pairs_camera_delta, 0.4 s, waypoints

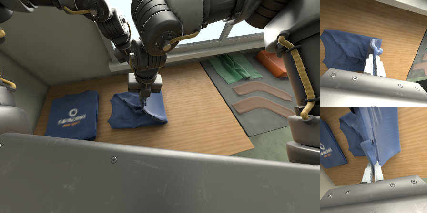R -72 -35 450, -20 47 86, 97 -2 24, 6. L -109 -196 539, 23 36 90, 96 -22 -16, 7. Base. Head 6 60. Camera 617, 0 -50 -87

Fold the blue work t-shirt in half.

R: position x=-13 y=-1 z=-6 rotation rx=+0.0 ry=-0.4 rz=+0.3 grip=-1 | L: position x=-13 y=-1 z=-5 grip=+1 | head pan=-0.2 tilt=+0.0
